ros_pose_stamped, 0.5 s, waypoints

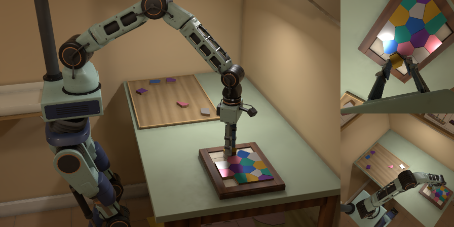R 544 -280 66, 0 0 -100, -55 -83 0, 41. Base. Camera 89 -1541 907, 16 87 -47, 98 -20 -3
pose: {position: {x: 0.5443, y: -0.2802, z: 0.0663}, orientation: {x: -0.958, y: 0.288, z: -0.002, w: 0.002}}
gripper: {position: 0.0411}
base: {forward: 0.0000, left: 0.0000, turn_left: 0.000}

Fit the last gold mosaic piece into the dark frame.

pose: {position: {x: 0.5457, y: -0.2836, z: 0.0571}, orientation: {x: -0.958, y: 0.288, z: -0.003, w: 0.002}}
gripper: {position: 0.0364}
base: {forward: 0.0002, left: 0.0000, turn_left: 0.000}
